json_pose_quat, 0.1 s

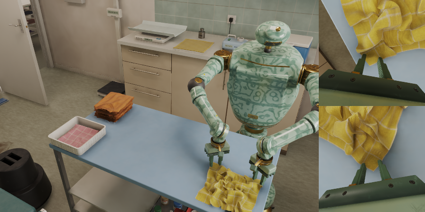R 573 -78 18, 0 0 -100, 66 -75 0, 35. L 587 136 19, 0 -1 -100, -53 -85 2, 33. Base. Camera 1611 196 1001, -74 -42 -52, -49 87 -2
{"right": {"position": [0.573, -0.078, 0.018], "rotation": [0.001, -0.935, -0.356, 0.000], "gripper": 0.035}, "left": {"position": [0.587, 0.136, 0.019], "rotation": [0.008, 0.962, -0.274, 0.000], "gripper": 0.033}, "base": [0.000, 0.000, 0.000]}

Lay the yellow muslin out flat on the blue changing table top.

{"right": {"position": [0.573, -0.078, 0.017]}, "left": {"position": [0.588, 0.136, 0.017]}}
